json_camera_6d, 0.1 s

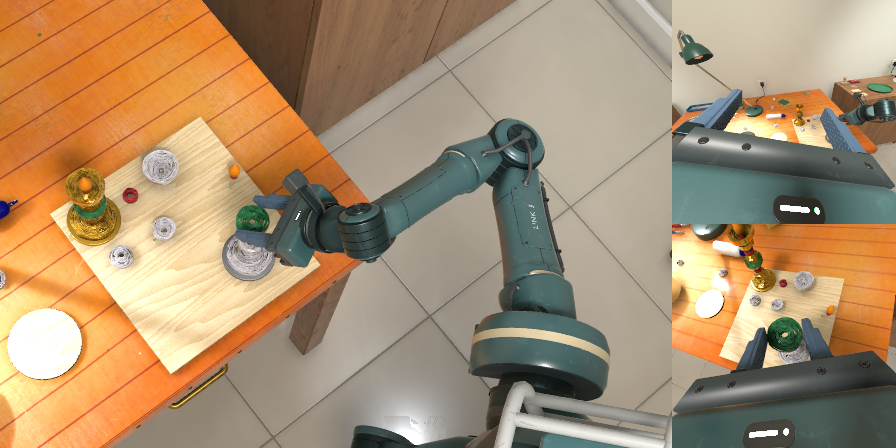R -118 -7 1613, -74 -8 66, 41 -84 36, 48. L -138 287 1158, -51 -80 31, 79 -31 53, 110. Base. Camera 1687, 12 -34 -93
{"right": {"position": [-0.118, -0.007, 1.613], "rotation": [-0.524, -0.541, -0.658, 0.413, -0.837, 0.360], "gripper": 0.048}, "left": {"position": [-0.138, 0.287, 1.158], "rotation": [0.329, -0.513, -0.793, 0.793, -0.306, 0.527], "gripper": 0.110}, "base": [0.000, 0.000, 0.000]}

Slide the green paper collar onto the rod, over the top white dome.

{"right": {"position": [-0.116, -0.004, 1.617], "rotation": [-0.526, -0.544, -0.654, 0.413, -0.835, 0.363], "gripper": 0.043}, "left": {"position": [-0.138, 0.287, 1.158], "rotation": [0.328, -0.513, -0.793, 0.793, -0.307, 0.527], "gripper": 0.110}, "base": [0.000, 0.000, 0.000]}
